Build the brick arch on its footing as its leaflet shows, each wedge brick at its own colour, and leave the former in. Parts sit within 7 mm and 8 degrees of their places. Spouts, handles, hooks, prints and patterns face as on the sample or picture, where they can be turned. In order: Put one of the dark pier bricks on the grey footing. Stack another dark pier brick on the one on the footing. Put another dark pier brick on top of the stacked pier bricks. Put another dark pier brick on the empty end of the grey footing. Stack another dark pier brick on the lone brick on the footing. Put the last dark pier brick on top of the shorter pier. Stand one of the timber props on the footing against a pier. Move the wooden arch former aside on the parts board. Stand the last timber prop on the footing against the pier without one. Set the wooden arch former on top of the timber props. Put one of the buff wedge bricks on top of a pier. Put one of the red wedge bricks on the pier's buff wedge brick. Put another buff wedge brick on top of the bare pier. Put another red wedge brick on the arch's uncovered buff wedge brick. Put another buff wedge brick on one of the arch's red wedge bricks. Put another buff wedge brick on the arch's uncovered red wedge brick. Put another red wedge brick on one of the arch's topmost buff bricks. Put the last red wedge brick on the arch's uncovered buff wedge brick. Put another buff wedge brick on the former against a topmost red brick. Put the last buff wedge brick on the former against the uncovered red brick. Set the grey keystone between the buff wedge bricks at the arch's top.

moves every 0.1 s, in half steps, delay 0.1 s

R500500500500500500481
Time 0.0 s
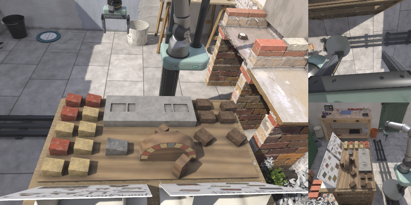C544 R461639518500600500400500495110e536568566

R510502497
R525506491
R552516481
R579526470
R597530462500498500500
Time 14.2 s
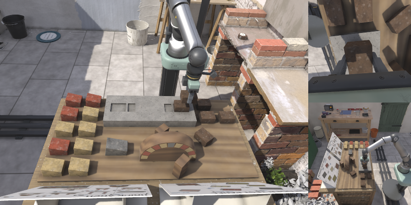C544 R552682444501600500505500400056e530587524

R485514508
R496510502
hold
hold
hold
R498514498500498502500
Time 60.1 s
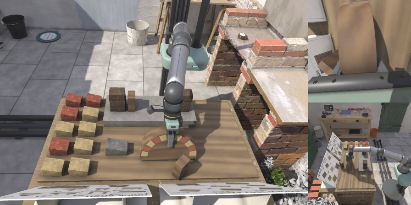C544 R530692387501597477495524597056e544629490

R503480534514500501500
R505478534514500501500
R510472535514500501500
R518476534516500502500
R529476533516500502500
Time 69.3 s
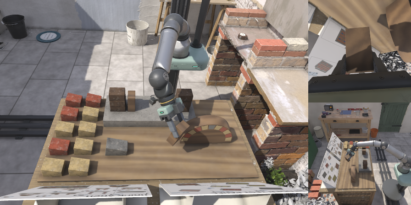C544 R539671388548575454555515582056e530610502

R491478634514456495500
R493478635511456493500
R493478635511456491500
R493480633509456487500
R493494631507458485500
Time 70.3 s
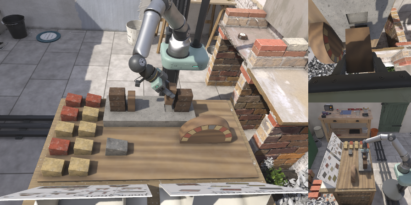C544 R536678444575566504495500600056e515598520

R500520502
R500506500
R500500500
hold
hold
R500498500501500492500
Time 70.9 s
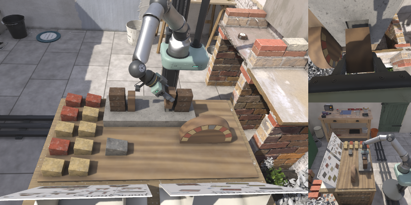C544 R536681444575567504495500600056e515599519

R498498500502500482500
R496508500502500482500
R498522500
R500526500
R500524500
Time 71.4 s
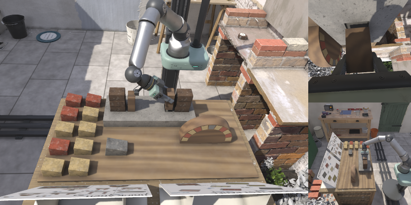C544 R536684444581558505495500600056e510605517

R500518500
R500514500
R500510500
R500508500
hold
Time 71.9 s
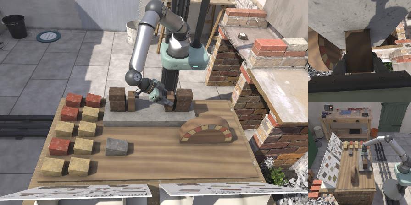C544 R536688444581558504495500600056e510606516

hold
R500502500500500500516
hold
hold
hold
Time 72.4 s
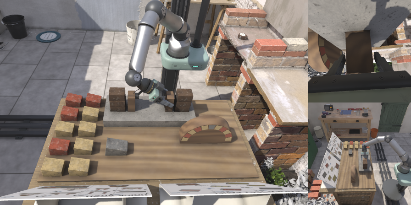C544 R536688444581558504495500600072e510606516

R496496500
R488484499
R480466500
R476438500500500504500
R484418502501500510500
R515412505500500520500
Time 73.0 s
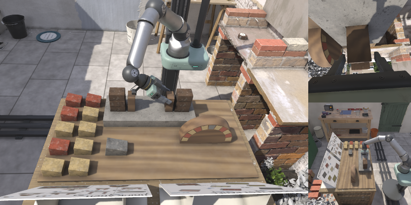C544 R531678444580560504495500600072e512601519

R548420499499500530500
R572442479498500536500
R582466458498500536500
R585488443498500536500
R582500434498500536500
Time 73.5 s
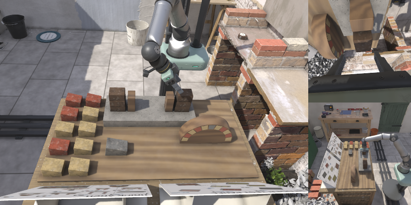C544 R548662438558582503495499600072e532589521

R577506428498500536500
R573510422498500536500
R566514417498500538500
R558524414498500536500
R548540421499500528500
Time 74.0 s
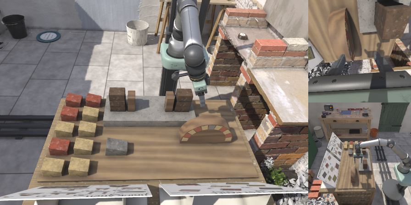C544 R568664417525597502495499600072e552602504

R538550438498500518500
R522550464499500508500
R511534487
R502516498
R500506500
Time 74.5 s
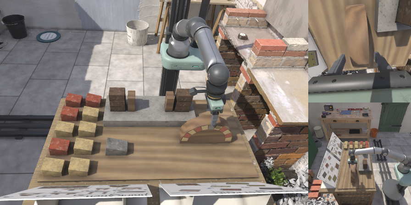C544 R575675406514599501495499600072e559615495

hold
R500500500
R502508500
R504536500
R506560501
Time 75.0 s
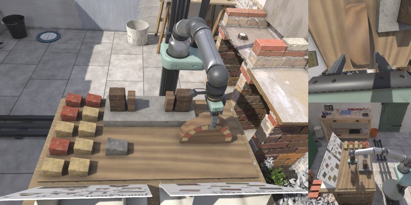C544 R576679406514599501495500600072e559616495

R506558501498500502500
R506540499
R504522500
R500510500500500500460
R500502500500500500460
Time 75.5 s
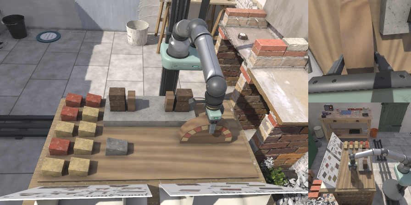C544 R577689406513599500495500600064e560617494

R500502500500500500460
R500502500500500500490
R500502500500500500490
R500502500500500500490
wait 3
R500488500
R500470500
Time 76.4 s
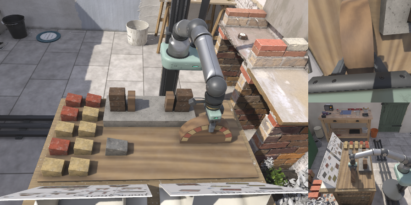C544 R577689406513599501495500600056e560617494

R500434500
R500406500
R494398503
R485402510
R464412520
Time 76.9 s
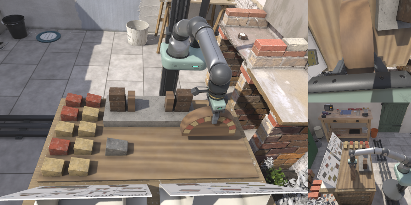C544 R576669406513599501495500600056e560613496

R445424530
R431438537e458444538
R428446541e456444543
R424454544
R422458544
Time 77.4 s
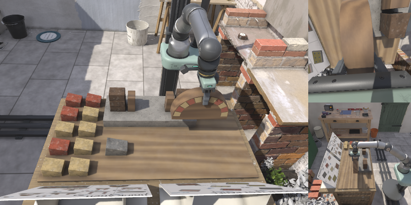C544 R559652416513599501495500600056e550599507

R420462544
R418464544
R418466546
R418468546
R418468546
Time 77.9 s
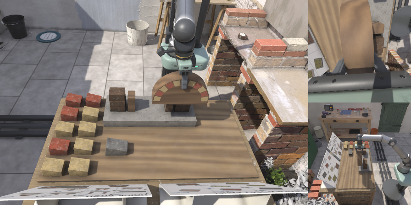C544 R537643428513599501495500600056e541588518

R418468544
R418470544
R420474544
R435496537
R452516527
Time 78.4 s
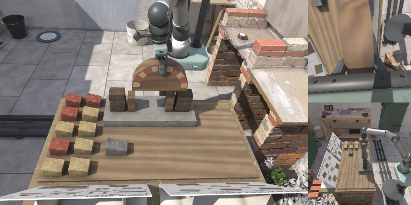C544 R514636440513599500495500600056e535584526

R477524514
R492520505
R502510500
hold
hold
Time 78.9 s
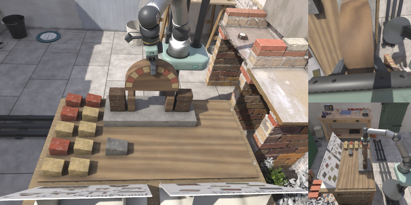C544 R510642443513599501495500600056e534583528

hold
R500510500
R498524502
R498528502
R500524502
